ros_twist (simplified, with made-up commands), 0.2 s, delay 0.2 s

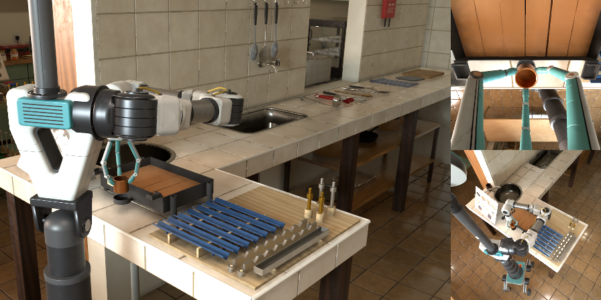R 387 1 110, 0 0 -100, -86 -50 0, 46, tips 0 -28 199, 26 15 199, -27 15 199. Base. Camera -1115 -669 743, 93 20 -31, 21 -98 2

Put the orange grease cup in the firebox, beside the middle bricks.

twist: {linear: {x: -0.003, y: 0.001, z: -0.004}, angular: {x: 0.00, y: 0.00, z: 0.00}}
gripper: {position: 0.031}
thumb: {thumb_x: 0.000, thumb_y: 0.000, thumb_z: 0.000}
index: {index_x: 0.000, index_y: 0.000, index_z: 0.000}
middle: {middle_x: 0.004, middle_y: 0.002, middle_z: 0.005}
cmd_vel: {linear: {x: 0.000, y: 0.000}, angular: {z: 0.00}}
